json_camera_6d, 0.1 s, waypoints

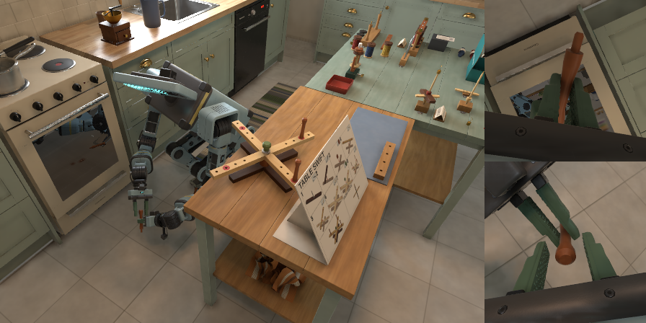R -515 264 1623, 6 99 -8, -80 0 -60, 42. L -511 300 1618, -86 11 51, -51 -4 -86, 13. Base. Camera 1661, 3 -75 -67
{"right": {"position": [-0.515, 0.264, 1.623], "rotation": [0.598, -0.101, -0.795, -0.800, -0.003, -0.600], "gripper": 0.042}, "left": {"position": [-0.511, 0.300, 1.618], "rotation": [0.081, 0.993, -0.089, -0.512, -0.035, -0.858], "gripper": 0.013}, "base": [0.000, 0.000, 0.000]}

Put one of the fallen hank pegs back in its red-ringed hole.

{"right": {"position": [-0.515, 0.264, 1.623], "rotation": [0.598, -0.115, -0.793, -0.798, 0.000, -0.602], "gripper": 0.019}, "left": {"position": [-0.511, 0.301, 1.619], "rotation": [0.081, 0.993, -0.089, -0.512, -0.035, -0.858], "gripper": 0.010}, "base": [0.000, 0.001, 0.000]}
